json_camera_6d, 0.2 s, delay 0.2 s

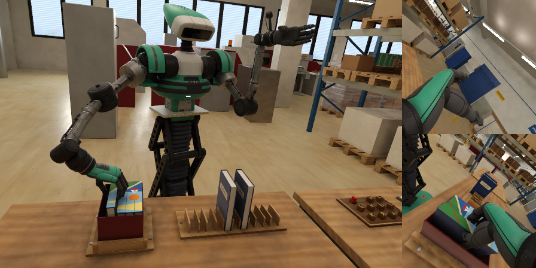R -297 199 878, 1 89 45, 94 -17 30, 20, tips 14 29 124, 20 65 126, 4 64 125, -12 62 121, -28 61 109. L 361 -403 983, -13 20 -97, -99 -5 13, 96, tips 15 12 123, 21 -106 124, 4 -106 125, -13 -107 122, -28 -104 102. Base. Camera 662, 9 -94 -33
{"right": {"position": [-0.297, 0.199, 0.878], "rotation": [-0.345, -0.419, 0.840, 0.939, -0.165, 0.303], "gripper": 0.020, "thumb": [0.014, 0.029, 0.124], "index": [0.020, 0.065, 0.126], "middle": [0.004, 0.064, 0.125], "ring": [-0.012, 0.062, 0.121], "little": [-0.028, 0.061, 0.109]}, "left": {"position": [0.361, -0.403, 0.983], "rotation": [0.025, -0.978, -0.206, -0.991, -0.052, 0.126], "gripper": 0.096, "thumb": [0.015, 0.012, 0.123], "index": [0.021, -0.106, 0.124], "middle": [0.004, -0.106, 0.125], "ring": [-0.013, -0.107, 0.122], "little": [-0.028, -0.104, 0.102]}, "base": [0.000, 0.000, 0.000]}

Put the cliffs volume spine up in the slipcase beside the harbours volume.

{"right": {"position": [-0.296, 0.197, 0.878], "rotation": [-0.347, -0.417, 0.840, 0.938, -0.169, 0.303], "gripper": 0.021, "thumb": [0.015, 0.028, 0.124], "index": [0.020, 0.066, 0.126], "middle": [0.004, 0.065, 0.125], "ring": [-0.012, 0.063, 0.121], "little": [-0.028, 0.062, 0.109]}, "left": {"position": [0.361, -0.403, 0.984], "rotation": [0.025, -0.978, -0.205, -0.991, -0.052, 0.126], "gripper": 0.096, "thumb": [0.015, 0.012, 0.123], "index": [0.021, -0.106, 0.124], "middle": [0.004, -0.106, 0.125], "ring": [-0.013, -0.107, 0.122], "little": [-0.028, -0.104, 0.102]}, "base": [0.000, 0.000, 0.000]}
